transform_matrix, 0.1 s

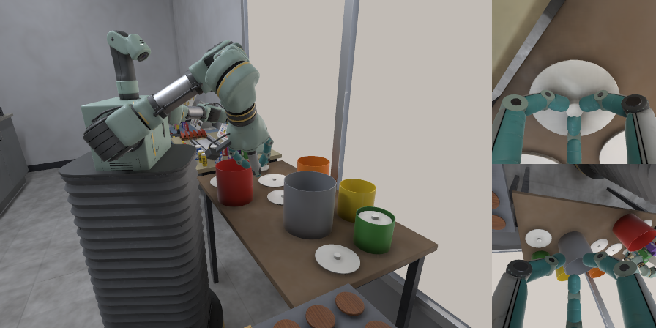R 429 -309 365, 17 47 -87, -14 88 45, 28, tips 0 -22 146, 19 11 147, -19 11 147. L 482 580 22, 0 1 -100, 99 11 0, 16, tips 0 16 132, 14 -8 132, -14 -8 132. Base. Camera 409 -911 589, 0 94 -34, 100 -1 -3
right matrix: -0.976 -0.138 0.170 0.429 -0.043 0.881 0.471 -0.309 -0.215 0.453 -0.866 0.365; gripper: 0.028; thumb: 0.000 -0.022 0.146; index: 0.019 0.011 0.147; middle: -0.019 0.011 0.147
left matrix: -0.106 0.994 -0.003 0.482 0.994 0.106 0.005 0.580 0.005 -0.002 -1.000 0.022; gripper: 0.016; thumb: 0.000 0.016 0.132; index: 0.014 -0.008 0.132; middle: -0.014 -0.008 0.132
base: 0.000 0.000 0.000

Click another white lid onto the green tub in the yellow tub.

right matrix: -0.976 -0.138 0.169 0.428 -0.043 0.880 0.472 -0.309 -0.214 0.454 -0.865 0.365; gripper: 0.029
left matrix: -0.106 0.994 -0.003 0.493 0.994 0.106 0.004 0.563 0.004 -0.003 -1.000 0.070; gripper: 0.001; thumb: 0.000 0.001 0.121; index: -0.007 0.005 0.114; middle: 0.007 0.004 0.113
